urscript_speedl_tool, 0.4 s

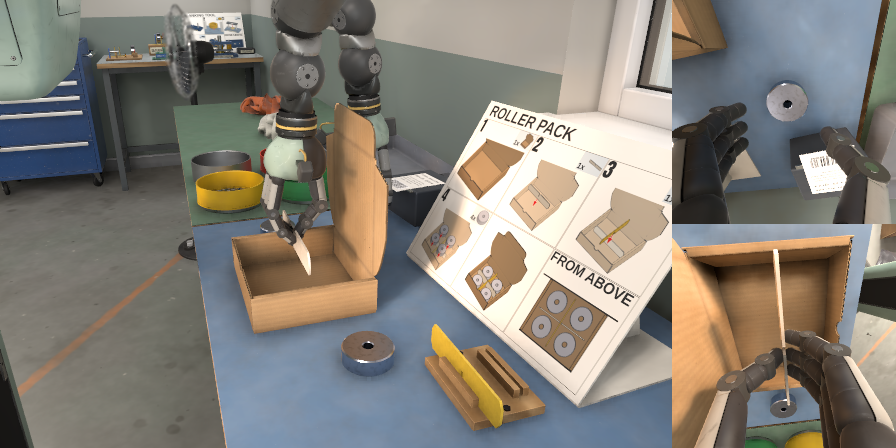R -68 334 775, -6 100 -2, -95 -7 -29, 0, tips 0 -8 145, 23 8 147, 0 8 146, -23 8 146. L 66 344 985, 11 99 0, -4 0 100, 85, tips 0 52 145, 23 -50 147, 0 -50 147, -23 -50 147. Base. Camera 1234, 0 39 92, 100 1 0

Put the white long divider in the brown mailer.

speedl(in_tool([-0.004, -0.007, 0.112, -0.10, 0.02, 0.00]), a=5) # right
rq_move(255) # right
set_thumb([0.000, 0.000, 0.000]) # right
set_index([0.000, 0.000, 0.000]) # right
set_middle([0.000, 0.000, 0.000]) # right
set_ring([0.000, 0.000, 0.000]) # right
speedl(in_tool([0.000, 0.000, 0.000, 0.00, 0.00, 0.00]), a=5) # left
rq_move(84) # left
set_thumb([0.000, 0.000, 0.000]) # left
set_index([0.000, 0.000, 0.000]) # left
set_middle([0.000, 0.000, 0.000]) # left
set_ring([0.000, 0.000, 0.000]) # left
set_base([0.000, 0.000, 0.000])
